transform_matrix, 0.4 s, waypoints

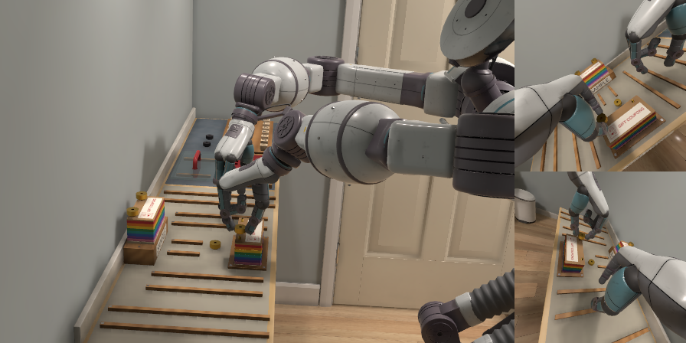R 723 35 88, -3 3 -100, 50 87 1, 21, tips 22 29 154, 22 87 155, 9 54 93. L 693 231 91, 2 -4 -100, -99 15 -2, 9, tips 21 -38 153, 23 -79 154, 9 -56 78. Base. Camera 616 1489 681, 3 -94 -35, -100 -5 4
right matrix: -0.866 0.499 -0.026 0.723 0.498 0.866 0.029 0.035 0.037 0.012 -0.999 0.088; gripper: 0.021; thumb: 0.022 0.029 0.154; index: 0.022 0.087 0.155; middle: 0.009 0.054 0.093
left matrix: -0.152 -0.988 0.015 0.693 -0.988 0.152 -0.038 0.231 0.035 -0.021 -0.999 0.091; gripper: 0.009; thumb: 0.021 -0.038 0.153; index: 0.023 -0.079 0.154; middle: 0.009 -0.056 0.078
base: 0.000 0.000 0.000

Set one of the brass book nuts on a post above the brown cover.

right matrix: -0.866 0.499 -0.026 0.722 0.498 0.866 0.029 0.035 0.037 0.012 -0.999 0.088; thumb: 0.022 0.030 0.154; index: 0.022 0.086 0.155
left matrix: -0.153 -0.988 0.015 0.692 -0.988 0.152 -0.038 0.233 0.036 -0.020 -0.999 0.086; gripper: 0.000; thumb: 0.022 -0.046 0.151; index: 0.024 -0.071 0.152
